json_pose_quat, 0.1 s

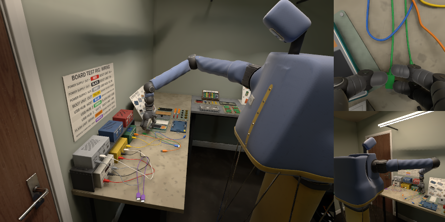R 725 -513 28, 1 0 -100, 60 80 0, 6, tips 0 -14 159, 15 12 161, -15 17 160. Base. Camera 531 771 739, 4 -92 -38, -100 -6 5
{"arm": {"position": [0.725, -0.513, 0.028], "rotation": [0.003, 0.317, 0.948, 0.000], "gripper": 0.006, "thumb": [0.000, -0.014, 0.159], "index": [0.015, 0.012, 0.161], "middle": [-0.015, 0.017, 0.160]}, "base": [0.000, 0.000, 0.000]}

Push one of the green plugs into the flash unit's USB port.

{"arm": {"position": [0.725, -0.513, 0.040], "rotation": [0.001, 0.317, 0.948, -0.001], "gripper": 0.000, "thumb": [0.000, 0.001, 0.147], "index": [0.015, -0.003, 0.151], "middle": [-0.015, 0.004, 0.153]}}
